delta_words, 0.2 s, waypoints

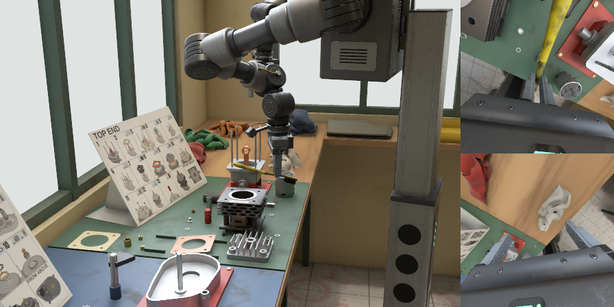R 122 346 2001, 0 100 0, 83 0 56, 110. L 136 510 1547, 0 100 5, -6 -5 100, 11. Base. Camera 1435, 0 28 96, 100 1 0

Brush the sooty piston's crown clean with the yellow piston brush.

R right 0 L left 3 up 3 away 17 tipaway 4 ccw 21 tipright 3 close 11 B500500500
